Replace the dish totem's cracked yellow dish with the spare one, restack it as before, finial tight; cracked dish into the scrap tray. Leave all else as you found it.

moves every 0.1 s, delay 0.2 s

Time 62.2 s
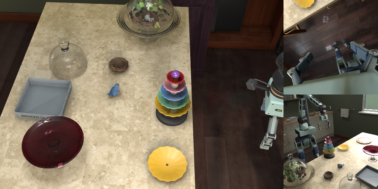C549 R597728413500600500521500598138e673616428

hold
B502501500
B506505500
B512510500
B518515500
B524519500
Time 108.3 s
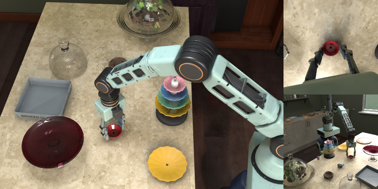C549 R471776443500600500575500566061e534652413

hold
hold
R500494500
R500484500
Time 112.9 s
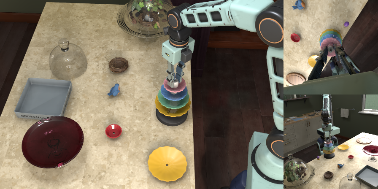C549 R528732469500600500575500566026e578620410

R500470500
R499462500500498500500
R498455501500494500500
R496455502500490500500
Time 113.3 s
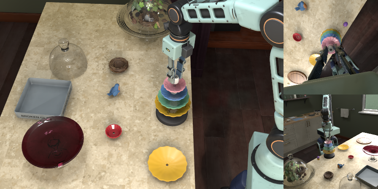C549 R528723469500600500575500567026e582618408

R493465505500488500500
R490477508500486499500
R485495512499486499500
R481511514499487500500
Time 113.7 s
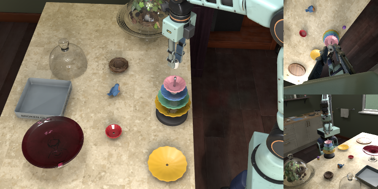C549 R526705471499600501563500577026e583618407

R477526517500487500500
R476536518501487501500
R476543518501488501500
R476545518501489501500
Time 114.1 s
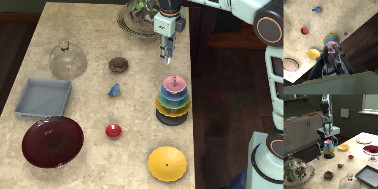C549 R517712477501600499546500589026e573623415

R476545517501490501500
R476545517501490501500
R476544517500489500500
R477545518500489500500
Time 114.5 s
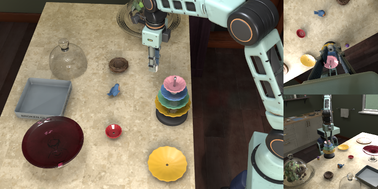C549 R507731485500600500530500595026e561633426

R476545518501490501500
R477544517501490501500
R480544515501489501500
R484544512501490501500
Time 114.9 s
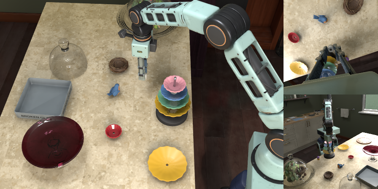C549 R496751492501600499514500599026e550648436

R490539507501492501500
R495532504501493501500
R498523502
R500515500500498500500
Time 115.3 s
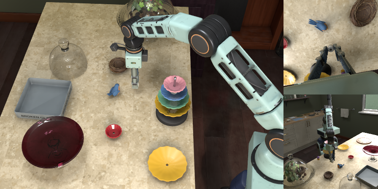C549 R490769497500600500500500600026e545660442

R500507499
hold
R500501500
hold
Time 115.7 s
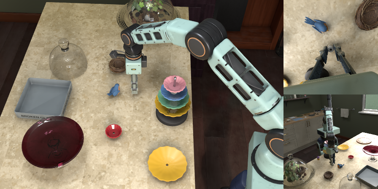C549 R490774497500600500497500600026e544662443

R500501500500500500514
hold
hold
hold
R500498500
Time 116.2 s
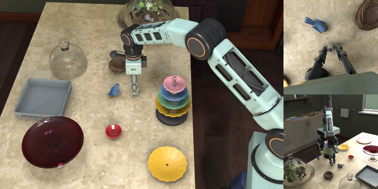C549 R490775497500600500497500600040e544662443

R500490500500501500500
R501479500500503500500
R503465498500508500500
R507456495500515500500
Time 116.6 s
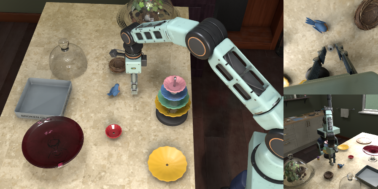C549 R490768497500600500501500600040e545659442

R514454489500518500500
R520458484500518500540
R526462480500518500540
R532465477499519500540
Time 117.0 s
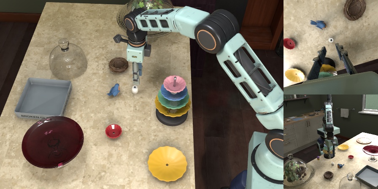C549 R497749491499600501527499596048e552645434

R535467475499519500540
R535468475499518499532
R535468474499518499500
R534468474499518499500
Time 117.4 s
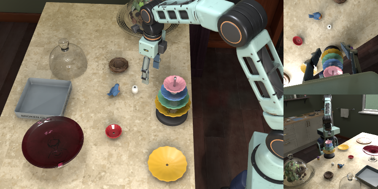C549 R510736482499600501550500587095e564630422

R532471476499517499500
R529474479499515499500
R522481485499511499500
R513488490499507499500
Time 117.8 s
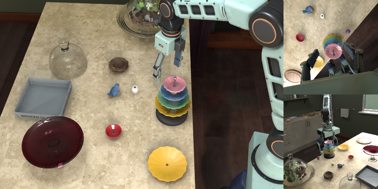C549 R525723472499600501571500571099e578620410

R505495496
R502499499
R500500500500500499500
hold
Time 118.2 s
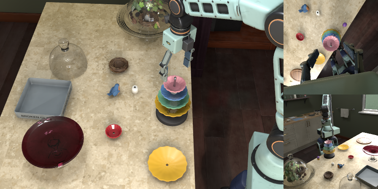C549 R528720469500600500575500566099e582618407

hold
R500509500
R500520500
R500529500
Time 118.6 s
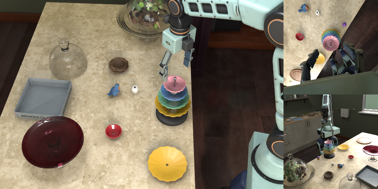C549 R528721469500600500575500566099e581619407

R500533501
R501527501
R500517500
R500508499
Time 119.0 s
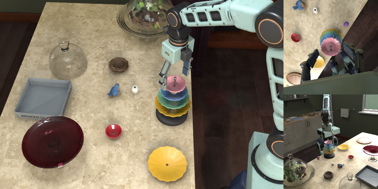C549 R528734469500600500575500566099e577621411

hold
hold
R500499500500500500474
hold
hold
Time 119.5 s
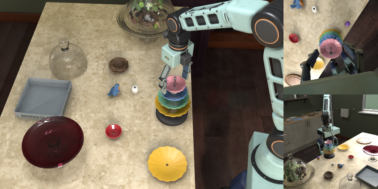C549 R528736469500600500575500566099e576621411

hold
hold
hold
hold
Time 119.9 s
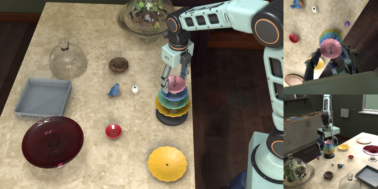C549 R528736469500600500575500566079e576621411

hold
R500492500
R500483500
R500470500
R500460500
